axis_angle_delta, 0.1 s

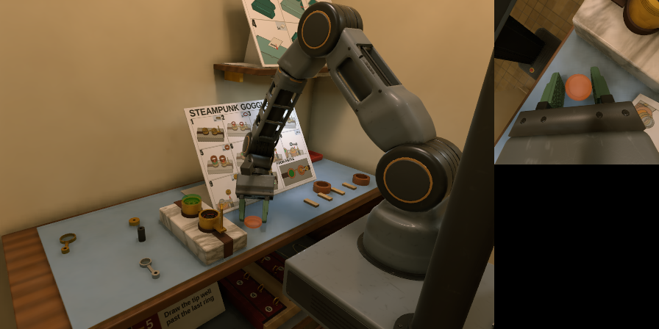R 375 101 889, -46 45 -77, 70 71 0, 45. Base. Camera -129 553 1291, 71 -60 -36, -64 -77 3

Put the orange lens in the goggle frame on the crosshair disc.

position: 0.0 0.5 2.0; rotation: 0.52 -0.76 -0.39 1.9; gripper: 4.0
base: 0.0 0.0 0.0
